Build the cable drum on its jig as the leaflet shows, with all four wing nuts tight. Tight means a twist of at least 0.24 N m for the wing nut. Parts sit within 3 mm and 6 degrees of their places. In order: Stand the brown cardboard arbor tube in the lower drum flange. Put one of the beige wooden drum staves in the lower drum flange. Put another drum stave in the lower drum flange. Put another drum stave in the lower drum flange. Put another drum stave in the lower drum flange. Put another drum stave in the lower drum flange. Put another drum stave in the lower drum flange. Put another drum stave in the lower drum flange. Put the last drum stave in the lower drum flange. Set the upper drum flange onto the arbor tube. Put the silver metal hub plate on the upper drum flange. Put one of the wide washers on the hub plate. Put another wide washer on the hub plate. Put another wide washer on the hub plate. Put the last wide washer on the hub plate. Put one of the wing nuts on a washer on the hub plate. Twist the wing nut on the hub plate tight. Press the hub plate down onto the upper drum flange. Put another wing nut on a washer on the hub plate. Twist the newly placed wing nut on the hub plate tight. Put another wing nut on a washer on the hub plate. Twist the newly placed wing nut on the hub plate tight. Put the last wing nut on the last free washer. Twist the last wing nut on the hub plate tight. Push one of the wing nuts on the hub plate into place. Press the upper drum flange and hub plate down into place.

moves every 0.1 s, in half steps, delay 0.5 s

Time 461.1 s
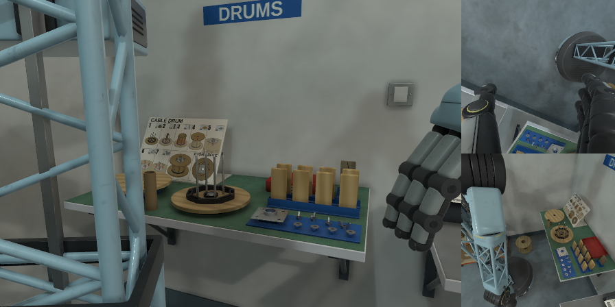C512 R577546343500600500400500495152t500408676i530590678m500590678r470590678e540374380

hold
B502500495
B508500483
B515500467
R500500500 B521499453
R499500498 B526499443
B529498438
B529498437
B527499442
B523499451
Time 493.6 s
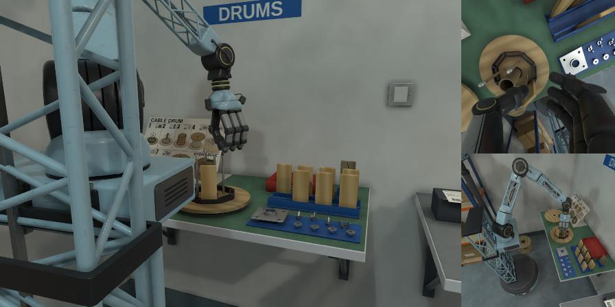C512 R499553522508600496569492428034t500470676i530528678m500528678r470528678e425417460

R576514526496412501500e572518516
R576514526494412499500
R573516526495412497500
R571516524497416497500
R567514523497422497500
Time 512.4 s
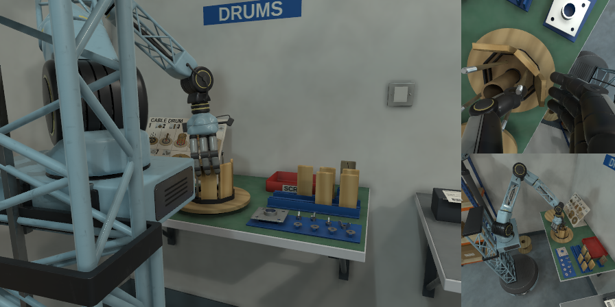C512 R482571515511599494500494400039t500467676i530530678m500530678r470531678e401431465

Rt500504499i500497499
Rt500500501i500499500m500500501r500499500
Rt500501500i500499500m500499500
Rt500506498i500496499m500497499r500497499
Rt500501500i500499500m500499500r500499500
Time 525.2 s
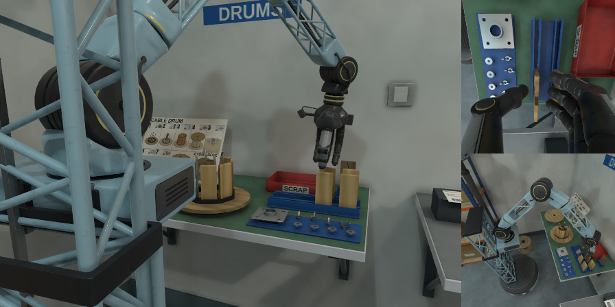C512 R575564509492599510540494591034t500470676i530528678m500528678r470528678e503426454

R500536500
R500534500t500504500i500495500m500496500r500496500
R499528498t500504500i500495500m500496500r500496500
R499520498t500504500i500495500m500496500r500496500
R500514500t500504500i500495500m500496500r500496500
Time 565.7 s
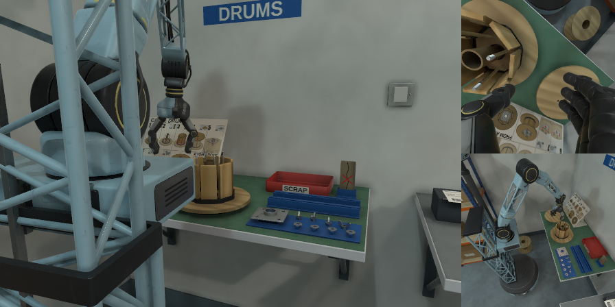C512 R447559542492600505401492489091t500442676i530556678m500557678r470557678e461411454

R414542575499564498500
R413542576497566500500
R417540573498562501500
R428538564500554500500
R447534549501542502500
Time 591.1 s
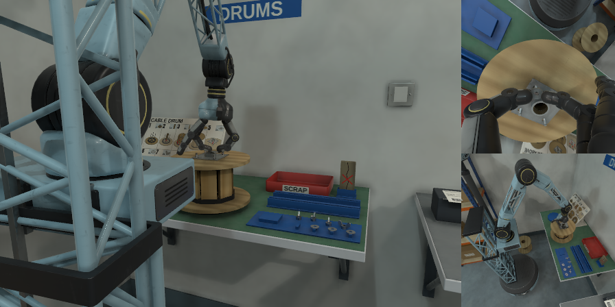C512 R486560522493600499401493488014t500478658i530609669m500515659r470609669e474407445

Ri500499501m500497500
Rt500501500i500499500m500499500
Rt500499500i500500499m500501500
Ri500501499
Rt500498500m500502500
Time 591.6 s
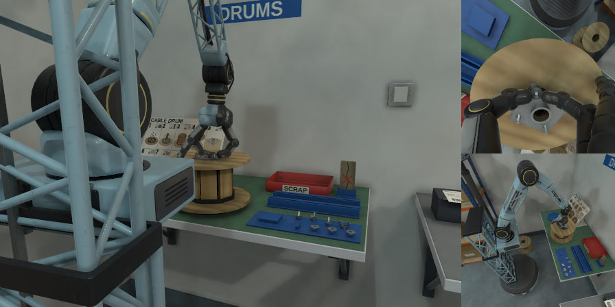C512 R486564522493600499401493488014t500478658i530609669m500515659r470609669e475409447

Rt500498500
Rt500496500i500506497m500505500r500506496
Rt500494500i500509494m500509500r500511492
Rt500492500i500511492m500511500r500512491
Rt500495500i500508493r500509493
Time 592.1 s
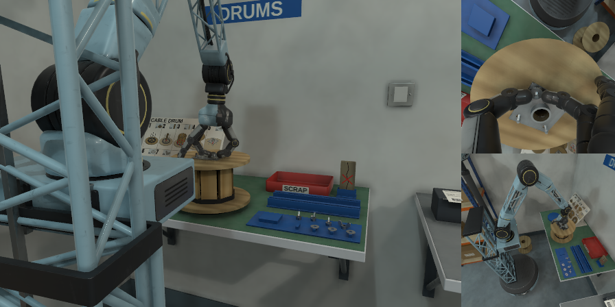C512 R486564522493600499401493488015t500478658i530608668m500516660r470609669e475409447

Ri500506495m500504500r500506495
hold
Ri500502498r500502498
Ri500501499
R502496499
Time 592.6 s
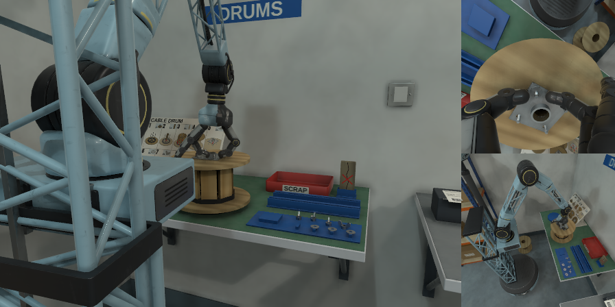C512 R486563522493600499401493488026t500473658i530616664m500523660r470616664e475409447

R509480495
R520466486
R547468466500504500500
R577482445500508500500
R596494434499510498500
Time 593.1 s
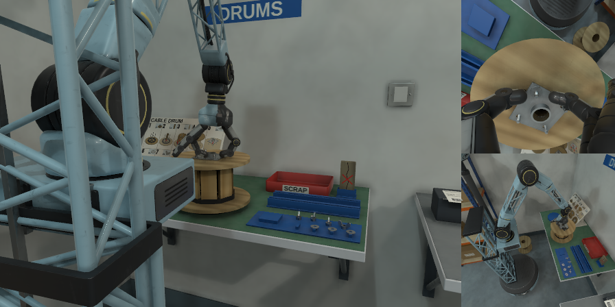C512 R486563522493600499401493488036t500469658i530624657m500528660r470624657e475409447

R601498431499510498500
R601500431499508498500
R600500429500508497500
R601500431500510497500e525496474
R599504432499510498500
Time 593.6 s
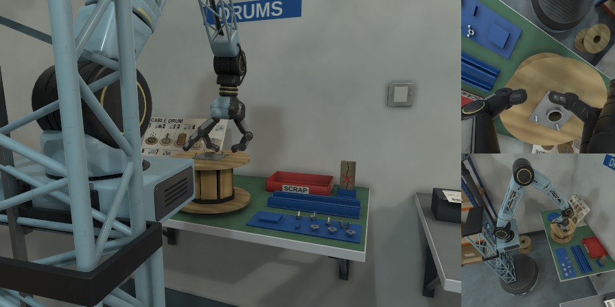C512 R499557513494600500401494492036t500469658i530625657m500528660r470624657e477405439

R599516432499510498500
R597532432500510497500
R587554439499510496500
R575572447499510496500
R563592457500510497500
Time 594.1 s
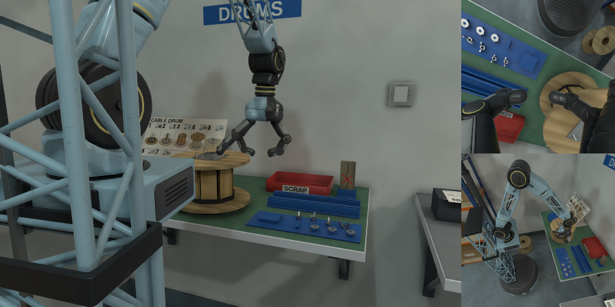C512 R527557494495600500400495500036t500469658i530625657m500528660r470624657e485403430

R552602463500510497500
R543604470499510496500e564560538
R537596475499508496500e557558536
R523574484500506497500e543548527
R511550491
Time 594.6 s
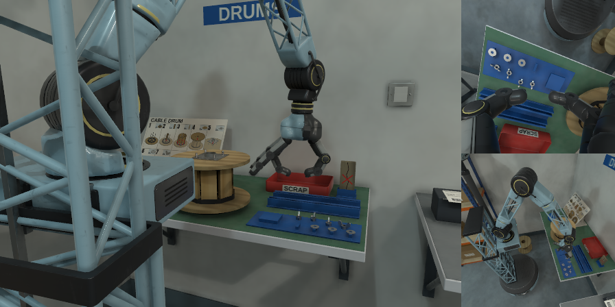C512 R548569479496600500400496509036t500469658i530625657m500528660r470624657e500409429

R503524497
hold
R500500500
hold
hold
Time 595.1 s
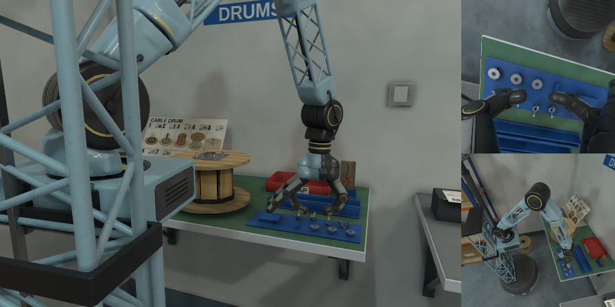C512 R560594471497600500401497517036t500469658i530625657m500528660r470624657e517424437

hold
R498514501t500504500m500497500
R498528501t500505500m500495500
R500532503t500505500m500495500
R500524500m500495500
R500514500t500503500m500495500
R500508500t500503500m500495500
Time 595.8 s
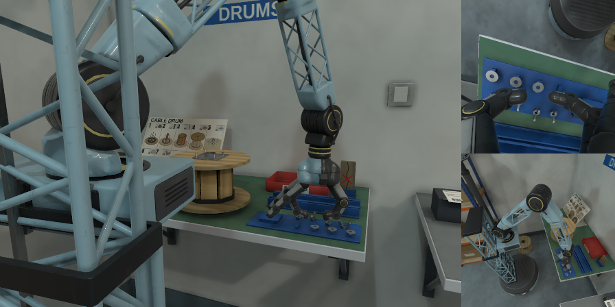C512 R560597471498600500401498517036t500469658i530625657m500528660r470624657e519426438

Rt500503500m500495500
Rt500504500m500495500
Rt500504500m500495500
Rt500504500m500495500
Rt500501499i500499501m500497499r500499501
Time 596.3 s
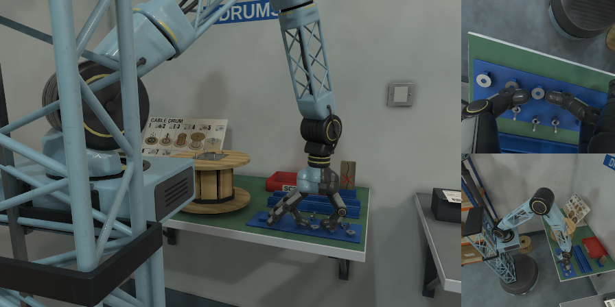C512 R560604471498600500401498517024t500474658i530625657m500522660r470624657e522430440

Rt500502498i500495505m500495497r500495504
R500496500i500493506r500493506
R500486500t500503499i500493506m500494498r500492506
R497466503i500494504m500495498r500492506
R492444506i500495504r500492505
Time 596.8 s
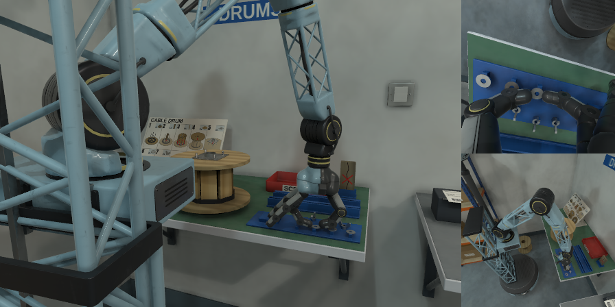C512 R560604471498600501401498517016t500478659i530625657m500517661r470624657e522430440

R480414516500496500500t500504498i500495504r500494504
R467394529501494502500i500494504r500495503e429432476
R458382537500492503500i500498501
R453382541500492503500
R450388546500492503500i500498501r500499501
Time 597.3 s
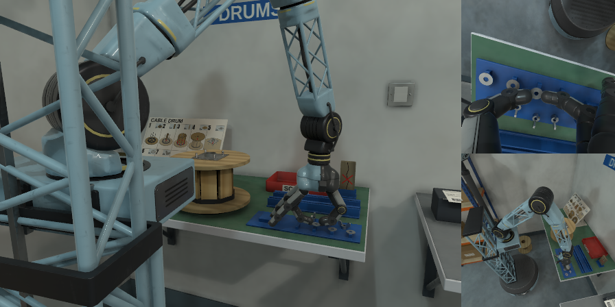C512 R560600471498600501401498517014t500478658i530616664m500515660r470615664e521428439

R441396554500490503500
R426414568498490504500
R415436577498490504500
R406462584498492501500
R401482588498492501500
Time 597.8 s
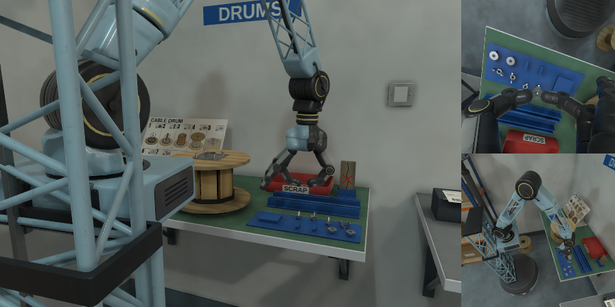C512 R551572479498600501401498512014t500478658i530611667m500515660r470608669e502411431

R400494589500490503500
R400500589501490504500e470510542
R401500588500492503500
R399500588501492502500
R400500587501492502500
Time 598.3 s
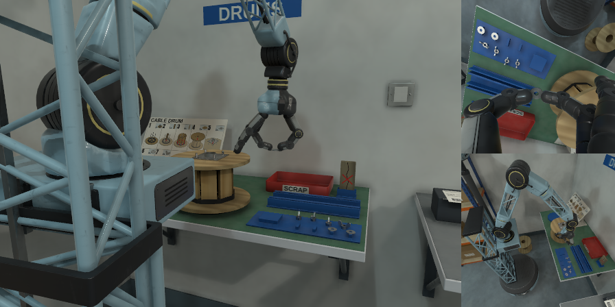C512 R531552497496600501400496503014t500478658i530608669m500515660r470608669e486403429

R400502587501492502500
R403502587501492502500
R411504578501492502500
R435510556501494502500
R461518534
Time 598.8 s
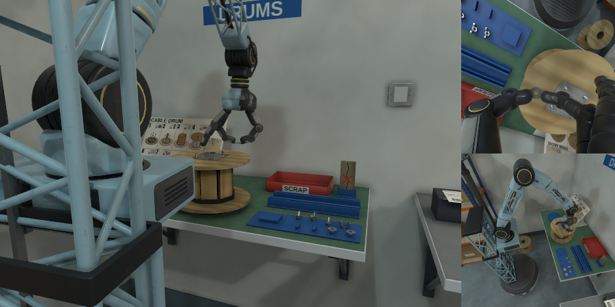C512 R506551519495600499400495496014t500478658i530608669m500515660r470608669e477406441

R484516515501498502500
hold
R502498499501500502500
hold
R502504499
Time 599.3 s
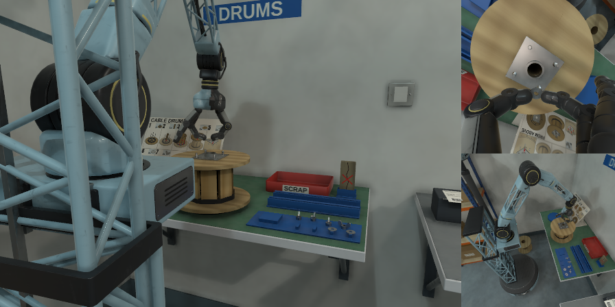C512 R479552543494600499401494488014t500478658i530608669m500515660r470608669e471412453

R502518499
R500530500
R500532500
R500528500
R500520500
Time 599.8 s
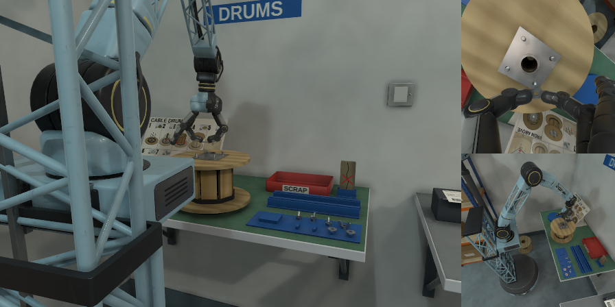C512 R477554545493600499401493487014t500478658i530608669m500515660r470608669e471413455

R500518500
hold
hold
hold
hold
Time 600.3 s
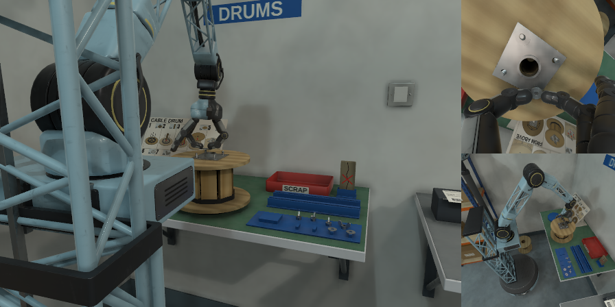C512 R477561545493600499401493487014t500478658i530608669m500515660r470608669e472416459

Rt500503499m500497499
Rt500501500m500499500
Rt500499500m500501500
hold
Rt500498500m500501500
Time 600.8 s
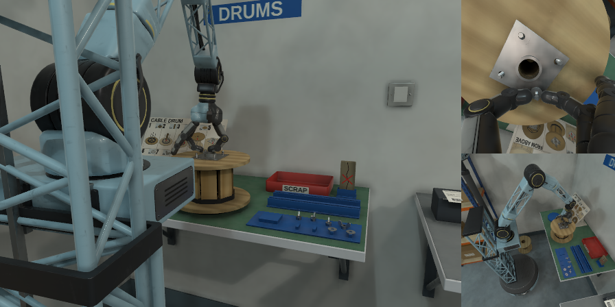C512 R477563545493600499401493487014t500478658i530608669m500515660r470608669e472417460

Rt500498500m500502500
Rt500497500i500503498m500505500r500503498
Rt500494500i500509494m500509500r500509494
Rt500492500i500512491m500511500r500512492
Ri500511492r500511492
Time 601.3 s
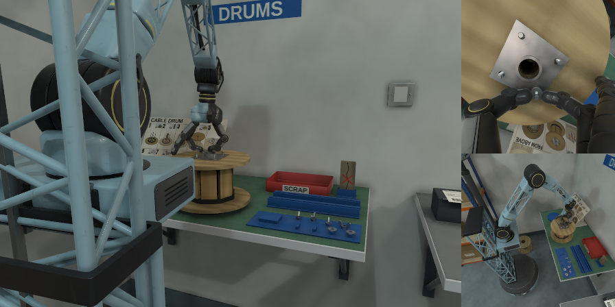C512 R477563545493600499401493487015t500477658i530608669m500516660r470608669e472417460

Rt500497500i500507494r500508494
Ri500504496r500505496
hold
Ri500503497r500501499
R502496499i500503497
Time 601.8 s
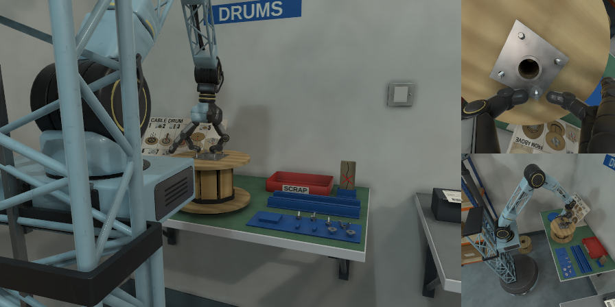C512 R477563545493600499401493487032t500471658i530618662m500526660r470618663e472417460

R502478499i500503497r500501499
R503456495i500506495r500502498e488480476
R525444477500502500500
R553446457500504500500i500507493
R579466436500506500500i500503497r500503497
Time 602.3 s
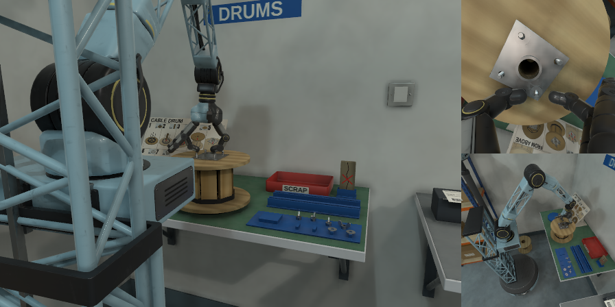C512 R477563545493600499401493487036t500469658i530619662m500528660r470623658e472417460

R593486424499508498500i500502498
R596498419499508498500
R598500418499508498500i500504496
R598500418499508498500
R596502419499508498500
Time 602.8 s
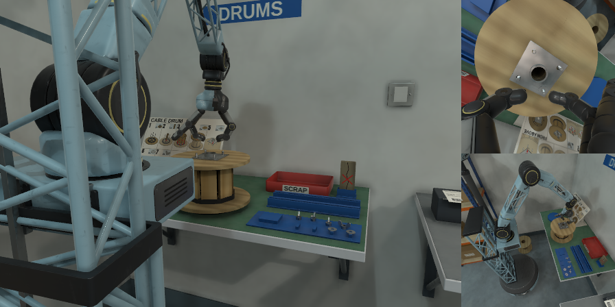C512 R485552538493600500401493489036t500469658i530623659m500528660r470623659e472411451

R598512420500510497500i500504496e526492471
R598522420500510497500e529498479
R593536421499508498500e538508487
R589548425499508498500
R585560431499508498500
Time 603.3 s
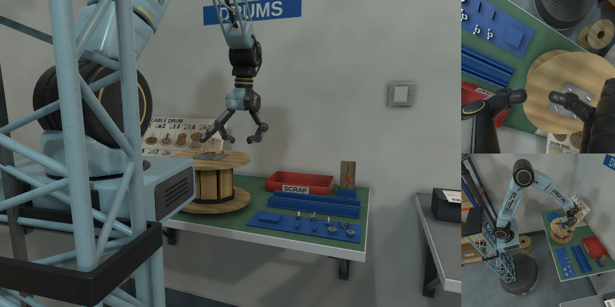C512 R512551516495600500400495497036t500469658i530622660m500528660r470622659e480405438

R581570431500508497500
R578576434500508497500
R576578435500508497500
R578578437499508496500
R576578438499508496500
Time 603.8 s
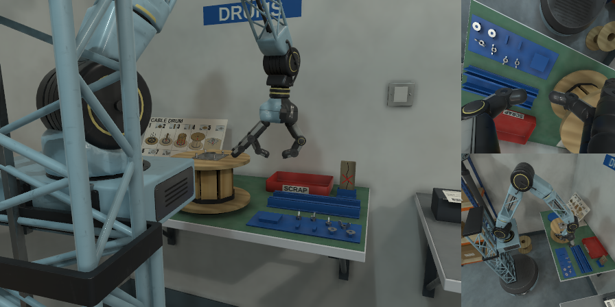C512 R537560495496600501400496505036t500469658i530622660m500528660r470622659e490406432

R572576439500508497500
R565572444500508497500
R545558461e547540503
R524542478500502497500e528528508
R506522492
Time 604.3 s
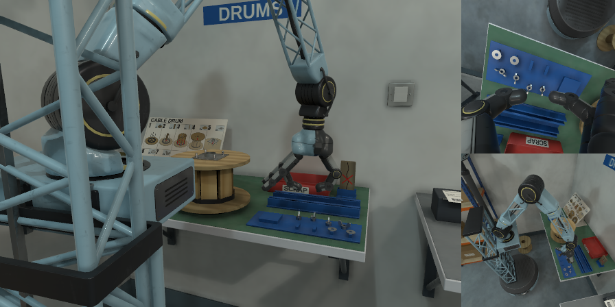C512 R556579479497600501401497512036t500469658i530622660m500528660r470622659e509416433

R502506499
R500500500
hold
R500502500t500502500i500503497m500498500r500502498
R500512500t500505500m500495500
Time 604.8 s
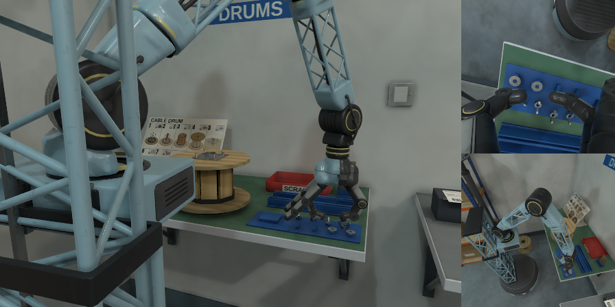C512 R571597466498600501401498517036t500469658i530622660m500528660r470622659e524427433

R498524501498502501500t500505500m500495500
R501528502t500504500m500495500
R501524502500500500500t500503500m500495500
R499516498t500503500m500495500
R499508498t500503500m500495500
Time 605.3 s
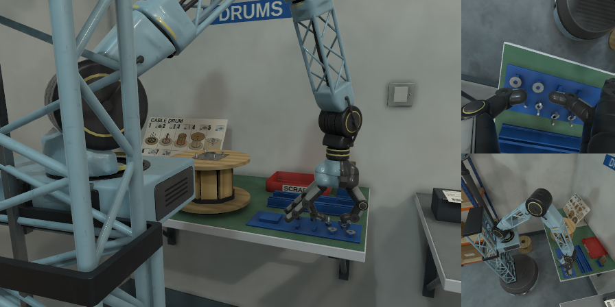C512 R571598466499600501401499517035t500470658i530621660m500528660r470622659e525428434

R500502500t500504500m500495500
Rt500504500m500495500
Rt500504500m500495500
Rt500500499m500498499
Rt500502498i500502498m500496497r500501499
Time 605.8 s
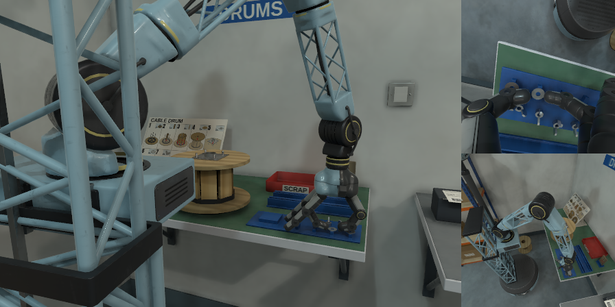C512 R571604466498600500402498518021t500475658i530621660m500520660r470621660e528432436

Ri500499501m500495497r500498501
R500494500t500503498i500497502m500495498r500497502
R498484501t500503499i500497502r500498502
R494466502500502500500
R486448509500504500500i500494504r500502499
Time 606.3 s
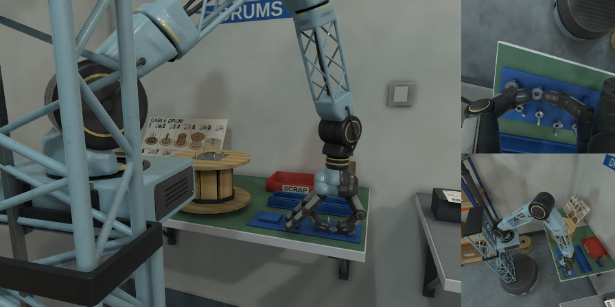C512 R571604466498600500402498518015t500477658i530621660m500516660r470621660e528432436

R462430526501510502500i500493505
R436420542500514503500
R420414550498518501500i500496503r500499500e406440512
R415414551498520501500e402442510
R415414554500522503500i500498501r500497502e405446500
